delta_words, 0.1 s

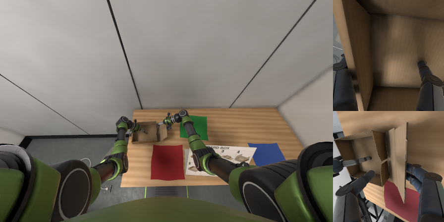R -34 877 423, -46 89 -4, 88 47 7, 60, tips 0 -39 145, 12 39 147, -12 38 147. L -259 965 405, 2 100 0, 100 -2 8, 126, tips 0 76 145, 12 -75 146, -12 -75 146. Base. Camera 979, 0 83 56, 100 0 0

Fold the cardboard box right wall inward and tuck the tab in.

R left 17 up 14 near 1 tipright 1 close 2t500500500i500498499m500498499 L left 2 down 10 near 2 tipaway 0 close 8t500488505i500504502m500505503 B500500500
